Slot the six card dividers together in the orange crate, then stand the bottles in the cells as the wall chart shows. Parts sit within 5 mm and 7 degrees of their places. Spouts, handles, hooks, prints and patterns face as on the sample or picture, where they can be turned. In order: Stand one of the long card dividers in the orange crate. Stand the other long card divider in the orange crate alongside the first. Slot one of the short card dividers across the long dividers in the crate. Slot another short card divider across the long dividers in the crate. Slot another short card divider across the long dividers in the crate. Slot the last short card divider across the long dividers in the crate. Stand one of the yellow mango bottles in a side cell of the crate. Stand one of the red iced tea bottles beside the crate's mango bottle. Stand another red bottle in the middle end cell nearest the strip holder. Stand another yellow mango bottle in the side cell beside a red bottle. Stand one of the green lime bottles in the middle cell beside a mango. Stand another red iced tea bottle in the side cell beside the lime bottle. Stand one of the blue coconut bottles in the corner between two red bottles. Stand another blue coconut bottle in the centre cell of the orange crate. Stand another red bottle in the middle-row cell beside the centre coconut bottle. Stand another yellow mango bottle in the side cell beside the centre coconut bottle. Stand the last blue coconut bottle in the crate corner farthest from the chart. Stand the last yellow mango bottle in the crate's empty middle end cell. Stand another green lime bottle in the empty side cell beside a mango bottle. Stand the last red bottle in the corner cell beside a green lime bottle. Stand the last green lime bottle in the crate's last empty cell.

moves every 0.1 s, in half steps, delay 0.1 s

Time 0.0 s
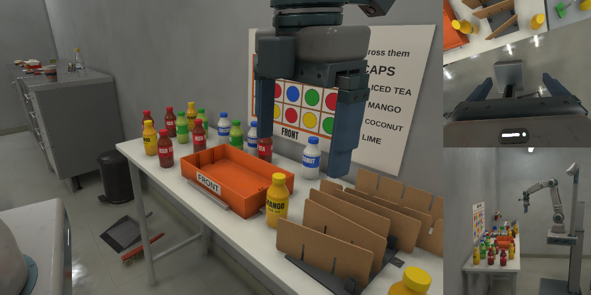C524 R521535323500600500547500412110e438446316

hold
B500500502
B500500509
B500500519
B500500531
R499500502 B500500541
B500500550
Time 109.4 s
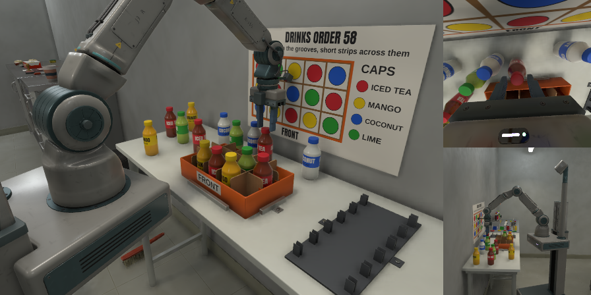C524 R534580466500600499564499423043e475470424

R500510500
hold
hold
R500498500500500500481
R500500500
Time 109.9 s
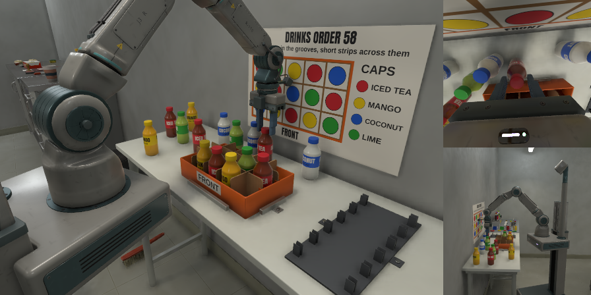C524 R534581466500600499564499423038e475470425

hold
hold
R500496500
R498476499
R499450497
R498420489
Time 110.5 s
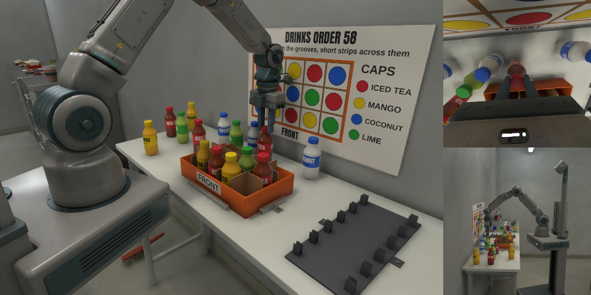C524 R534577466500600499564499423028e474469423

R496402475
R491400454
R486412433
R480434412
R481454400
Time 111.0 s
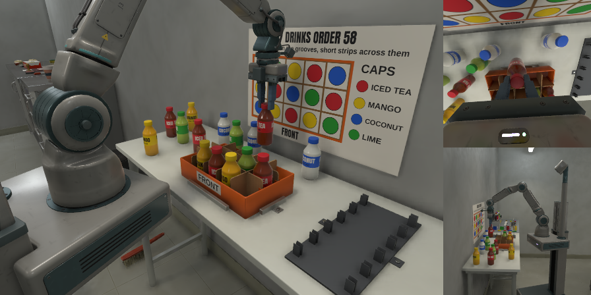C524 R531556453501600500564499423028e464457411

R479474393
R479488399
R484510426
R490526456
R497524484
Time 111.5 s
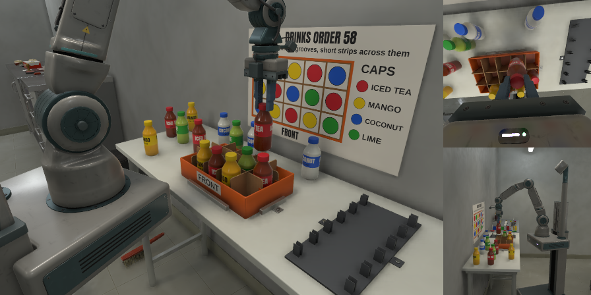C524 R527555432501600500564499423028e458451400

R499510496
hold
hold
hold
R502518501
R502538501
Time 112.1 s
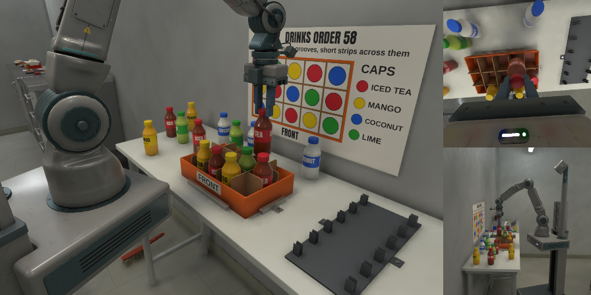C524 R527556432500600499564499423028e458451400

R501556503
R501560503
R500564500
R500564500
R500558500
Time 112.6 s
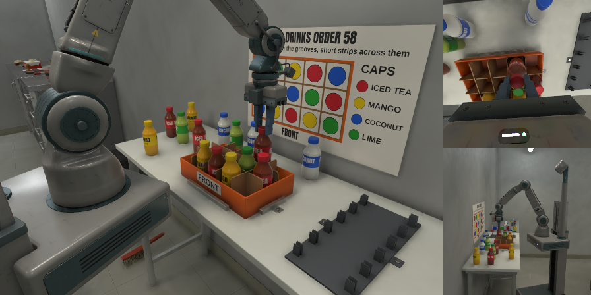C524 R527572432500600499564499423028e466456405

R500548500
R500534500
R500524500502502501515
hold
R500504500500500500500
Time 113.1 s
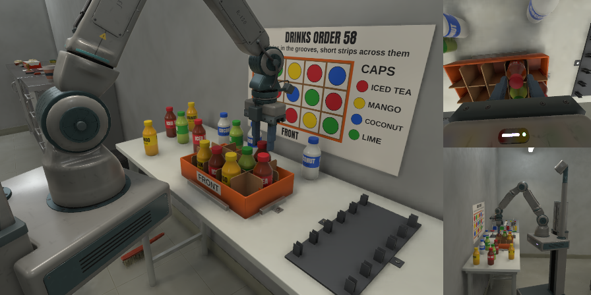C524 R527581432500600500563500422043e470459408

R500500500
hold
hold
hold
R500478500
R504456501
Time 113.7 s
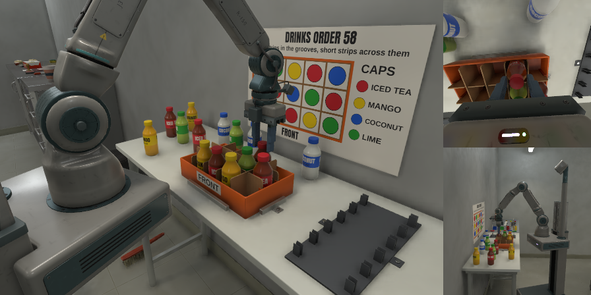C524 R527581432500600499563499423043e470458407

R521436506503500499500
R545436512503500497500
R574452518504500495500
R594476523505500493500
R605492527506500494500
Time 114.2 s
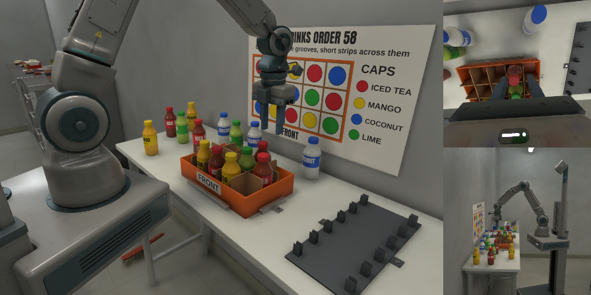C524 R538567434503600502563500423043e471458406

R607500528507500492500
R601508526507500492500
R591518524505500491500
R564530517504500495500
R535534508
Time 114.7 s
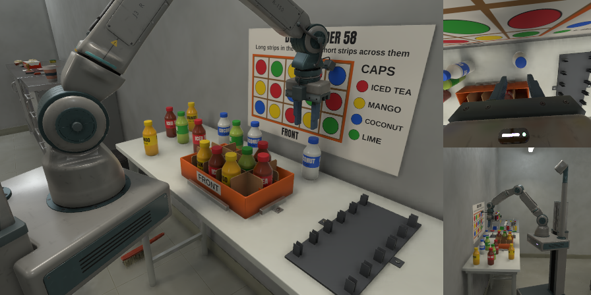C524 R562569441508599507563500423043e485469410

R511524504
R501510503501500498500
hold
hold
hold
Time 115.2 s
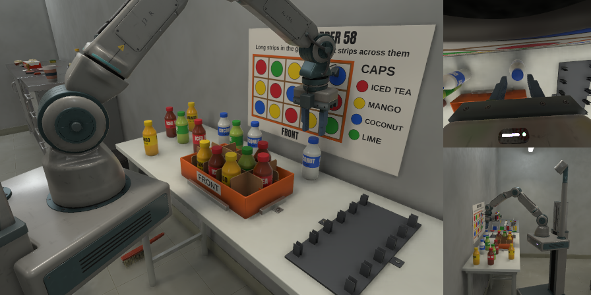C524 R565573442509599508563500423043e487471411

R503514499
R504526499
R506536502
R505532504
R502526501
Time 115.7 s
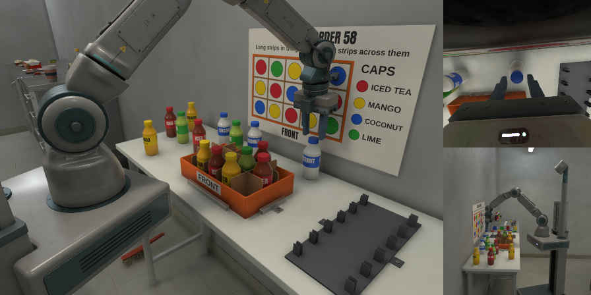C524 R566578442509599507563500423043e490474412

R502518501
R500510500
hold
hold
R500500500500500500481
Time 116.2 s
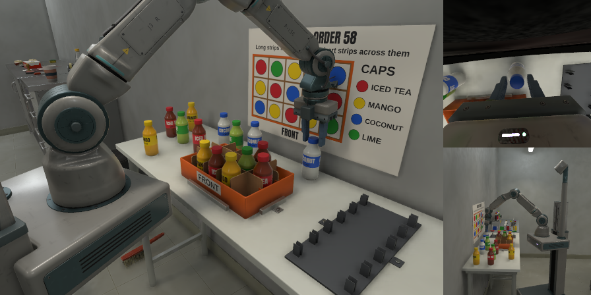C524 R566581442509599508563500423043e490475412

R500500500
hold
hold
R500496500
R498478499
R497454497
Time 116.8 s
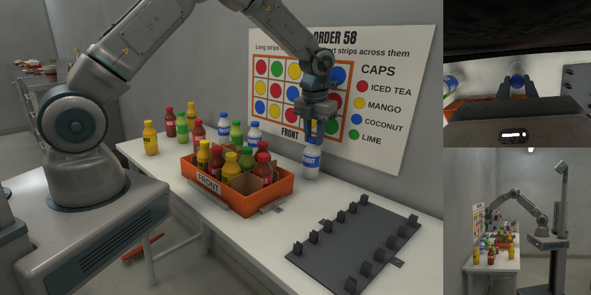C524 R566580442509599507563500423028e490475412

R485428488
R468412476
R448414462
R434424453
R424442445
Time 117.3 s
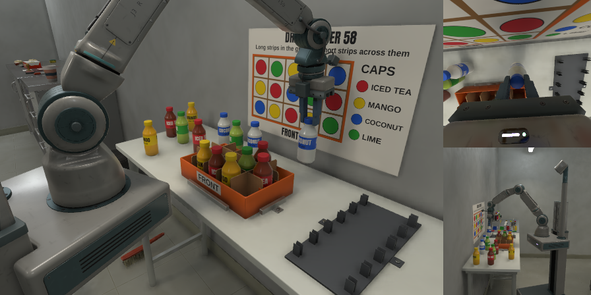C524 R557561435510599508563500423028e477462405

R419450441
R417462441
R423472443
R443498458
R465518475
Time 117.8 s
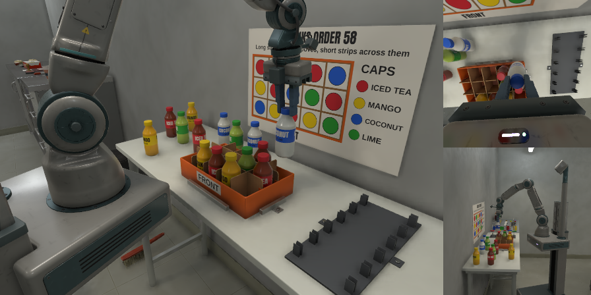C524 R538553422510599508563500423028e460450394

R486522491
hold
hold
hold
hold
R502518501
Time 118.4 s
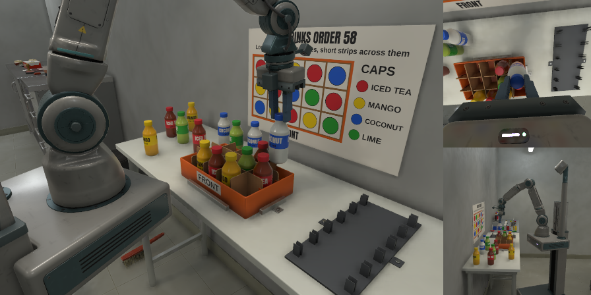C524 R536556421509599507563500423028e460450394

R502536501
R502556501
R500562500
R498566499
R500564500
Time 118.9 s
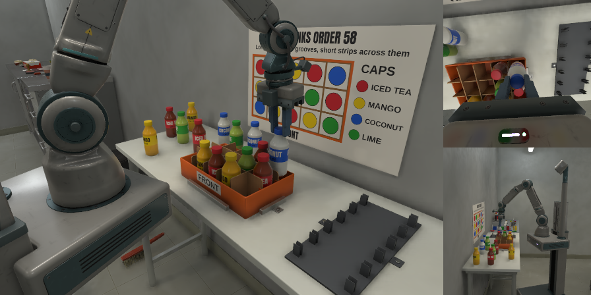C524 R537569421509599507563500423028e466453397

R500558500
R500548500
R500534500
R500524500500500500515
R500512500
